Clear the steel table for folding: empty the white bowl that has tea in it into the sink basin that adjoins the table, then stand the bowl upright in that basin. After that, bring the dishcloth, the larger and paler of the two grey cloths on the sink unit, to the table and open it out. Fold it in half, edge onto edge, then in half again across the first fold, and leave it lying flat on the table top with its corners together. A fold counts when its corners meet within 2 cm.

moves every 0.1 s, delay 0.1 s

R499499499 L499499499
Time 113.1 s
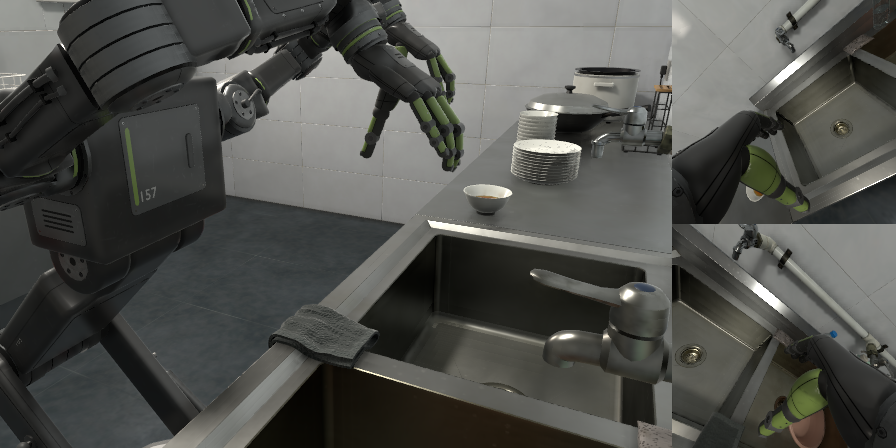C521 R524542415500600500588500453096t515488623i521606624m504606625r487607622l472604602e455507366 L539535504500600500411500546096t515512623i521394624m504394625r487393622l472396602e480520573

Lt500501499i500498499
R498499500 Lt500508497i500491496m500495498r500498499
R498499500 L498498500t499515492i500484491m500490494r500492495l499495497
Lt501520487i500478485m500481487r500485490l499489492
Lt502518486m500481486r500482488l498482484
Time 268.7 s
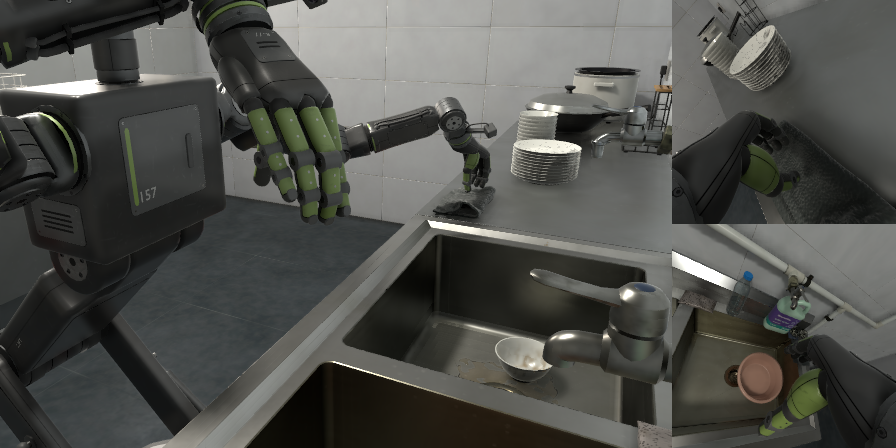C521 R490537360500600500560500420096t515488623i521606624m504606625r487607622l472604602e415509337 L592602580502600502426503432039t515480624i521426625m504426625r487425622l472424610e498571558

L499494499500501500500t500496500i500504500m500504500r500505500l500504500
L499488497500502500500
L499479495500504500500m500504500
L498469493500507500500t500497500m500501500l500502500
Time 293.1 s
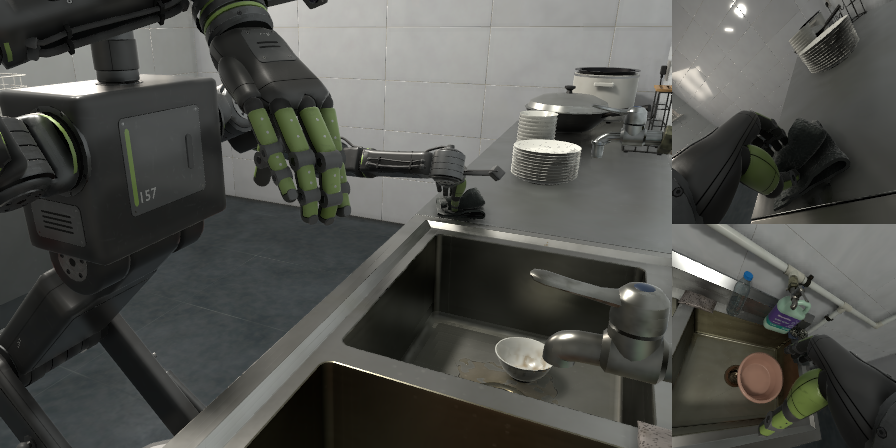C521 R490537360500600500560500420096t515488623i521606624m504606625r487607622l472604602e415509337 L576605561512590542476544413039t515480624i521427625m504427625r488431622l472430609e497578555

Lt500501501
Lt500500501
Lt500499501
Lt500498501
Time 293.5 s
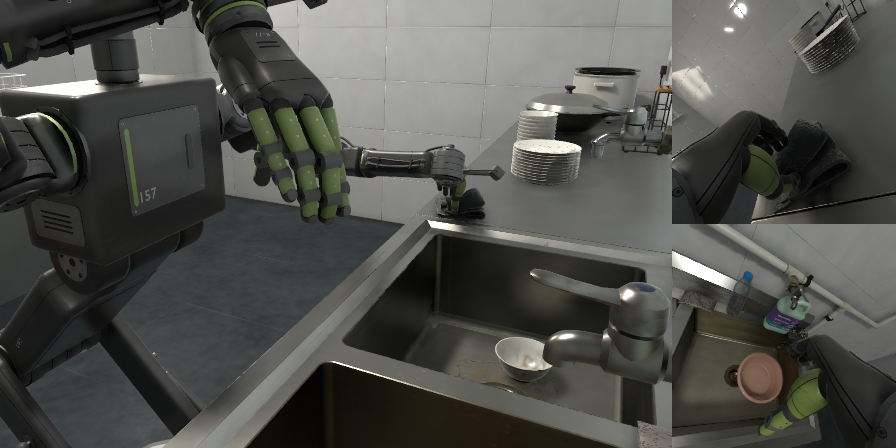C521 R490537360500600500560500420096t515488623i521606624m504606625r487607622l472604602e415509337 L576605561512590542476544413039t515482624i521428626m504428626r488428622l473427609e497578555

Lt500498500
Lt500498500
Lt500498500
Lt500498500
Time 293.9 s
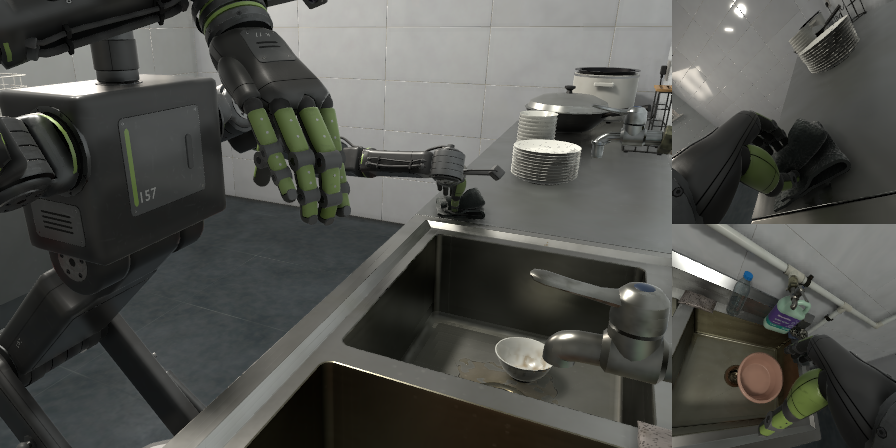C521 R490537360500600500560500420096t515488623i521606624m504606625r487607622l472604602e415509337 L576605561512590542476544413036t515480625i521428626m504428626r488428622l473427609e497578555

hold
hold
hold
L498492497t500497500i500502500m500501500r500506500l500505500
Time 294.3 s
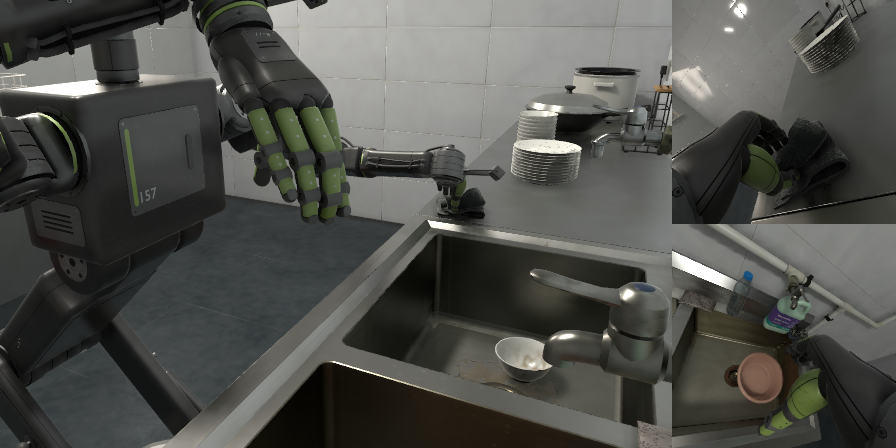C521 R490537360500600500560500420096t515488623i521606624m504606625r487607622l472604602e415509337 L576605561512590542476544413035t515478625i521428626m504428626r488428622l473427609e497578555

L497484493t501493499i500504499m500502499r500507500l500506500
L497478492500501500500t500499500i500501500m500501500r500502500l500502500
L498476493498504502500i500501500m500501500r500498500l500498500e502488506
L501476500494511504500t500502500m500501500
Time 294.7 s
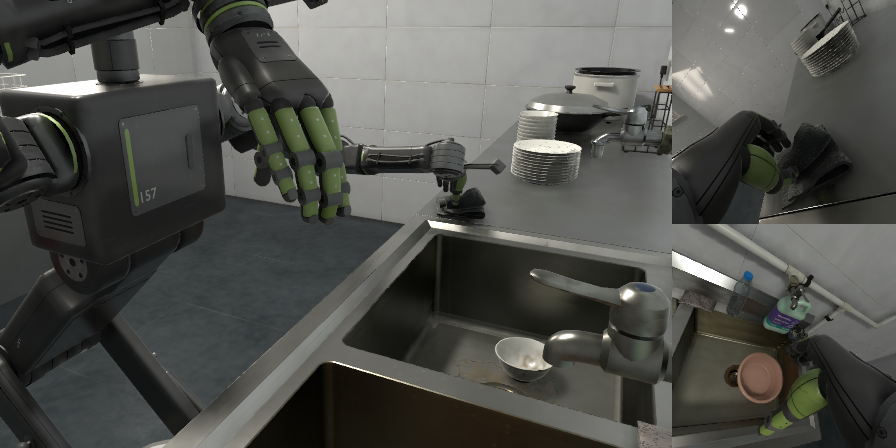C521 R490537360500600500560500420096t515488623i521606624m504606625r487607622l472604602e415509337 L575600558512590542475544413028t515474624i521431625m504430625r488434622l473431609e497576555

L504477507491517506500t500501500
L506479511490520508500
L507481512489521508500
L507481513489521508500
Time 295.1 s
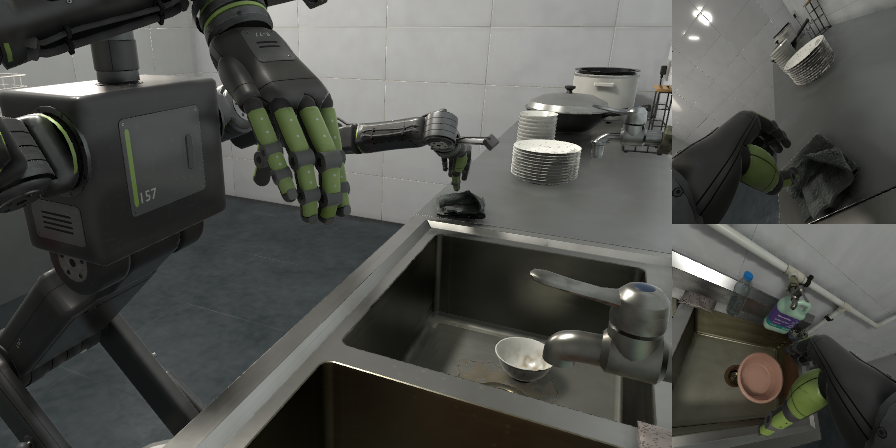C521 R490536360500600500560500420096t515488623i521606624m504606625r487607622l472604602e415509337 L577591560511595529453531417030t515476624i521431626m504431625r487430622l473429609e494567563

L508480512489521508500
L508480511489520507500
L508482511490519507500
L506485509492516505500
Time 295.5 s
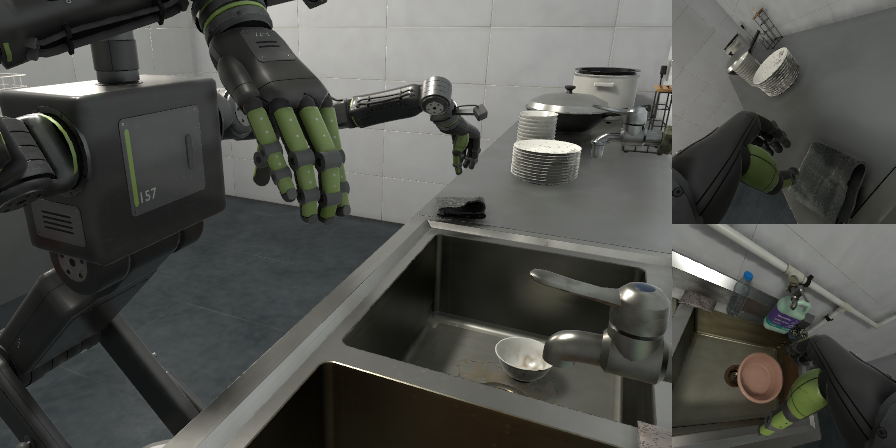C521 R490536360500600500560500420096t515488623i521606624m504606625r487607622l472604602e415509337 L580584564506599512430513430030t515476624i521431626m504431625r487430622l473429609e490556569

L504489506494511503500
L502494503497506502500
hold
hold
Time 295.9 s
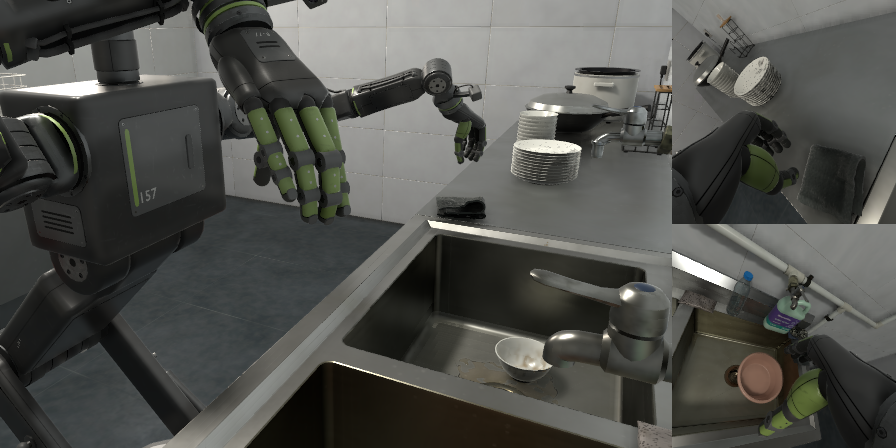C521 R490536360500600500560500420096t515488623i521606624m504606625r487607622l472604602e415509337 L583579567500600500416500446030t515476624i521431626m504431625r487430622l473429609e490553570

L498499499
hold
hold
hold
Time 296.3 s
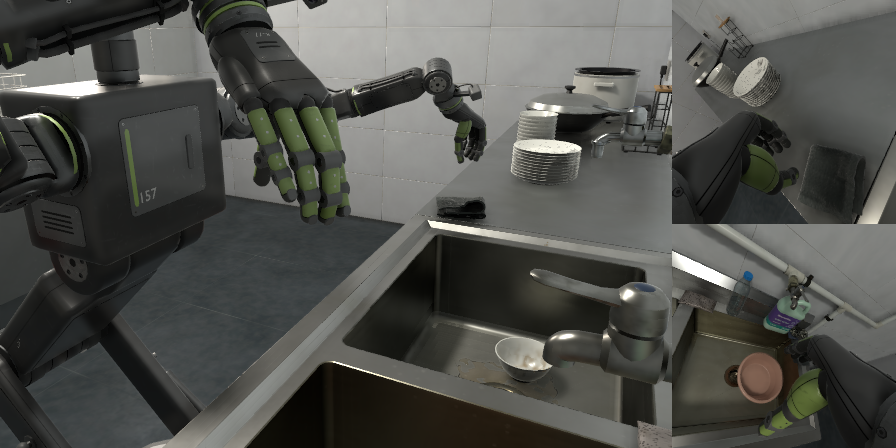C521 R490537360500600500560500420096t515488623i521606624m504606625r487607622l472604602e415509337 L583579567500600500416500446030t515476624i521431626m504431625r487430622l473429609e490553570

hold
L499499499
hold
L499499499
